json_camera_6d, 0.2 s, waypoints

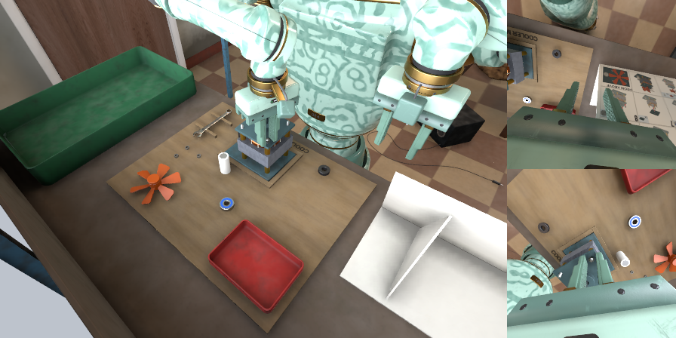R 29 -66 610, 3 65 76, -85 41 -32, 18. L 246 -43 505, 3 65 76, 76 48 -44, 46. Base. Camera 1375, -3 -65 -76
{"right": {"position": [0.029, -0.066, 0.610], "rotation": [0.523, 0.636, -0.567, -0.852, 0.415, -0.320], "gripper": 0.018}, "left": {"position": [0.246, -0.043, 0.505], "rotation": [0.649, -0.588, 0.483, 0.760, 0.479, -0.438], "gripper": 0.046}, "base": [0.000, 0.000, 0.000]}

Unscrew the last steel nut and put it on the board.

{"right": {"position": [0.029, -0.066, 0.610], "rotation": [0.041, 0.759, -0.650, -0.999, 0.051, -0.003], "gripper": 0.018}, "left": {"position": [0.245, -0.043, 0.505], "rotation": [0.649, -0.588, 0.483, 0.760, 0.479, -0.439], "gripper": 0.046}, "base": [0.000, 0.000, 0.000]}
